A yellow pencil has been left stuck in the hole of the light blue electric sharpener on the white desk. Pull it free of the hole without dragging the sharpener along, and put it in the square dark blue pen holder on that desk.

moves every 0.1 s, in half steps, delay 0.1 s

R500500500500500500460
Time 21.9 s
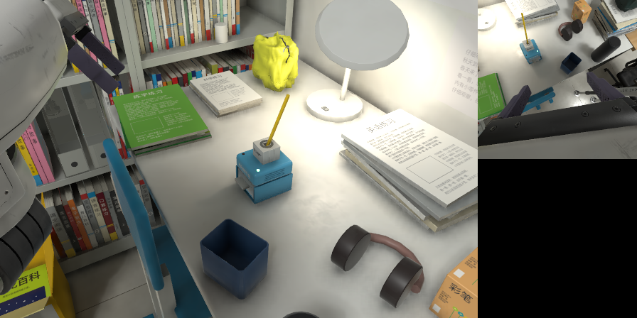C538 R451562382561579496522478405110e343548338

R507502504500502500460
R517504511503504499460
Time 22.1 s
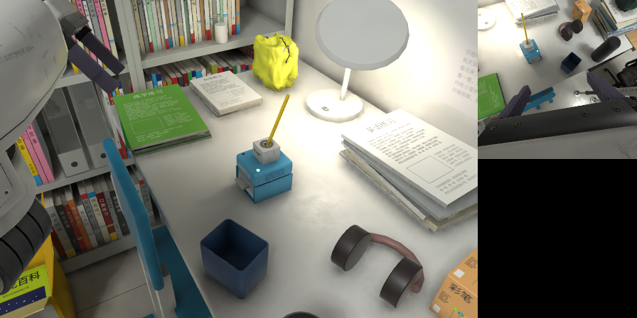C538 R451562382561579496522478405110e344548339

R535508523503506499500
R555514537505510498460
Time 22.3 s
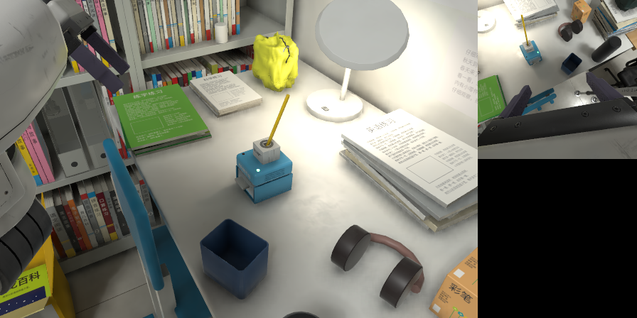C538 R454563384562579496520479404093e345547343

R575518547506514497472
R584522554509516496500
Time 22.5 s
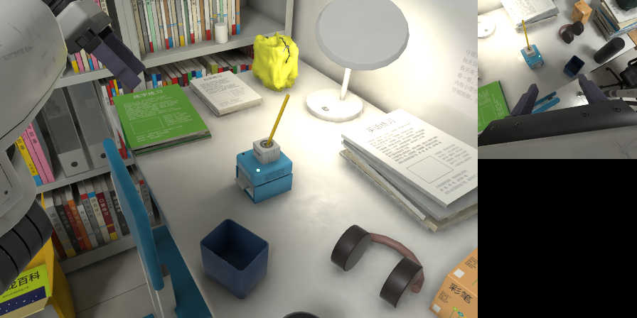C538 R462565389562578494514481403070e349545351

R591524555509518496500
R591524555509518496500e564484591
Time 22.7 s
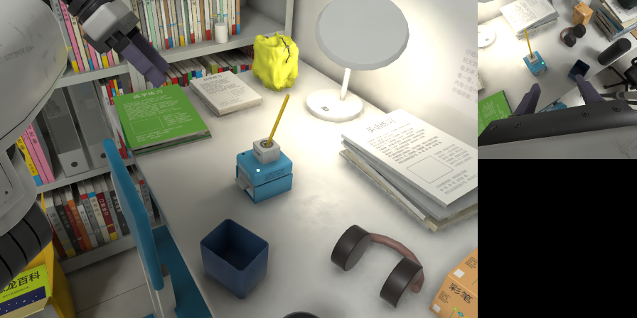C538 R471567395562578492508484402070e355544361

R591526555509518496500
R591528555509516496500
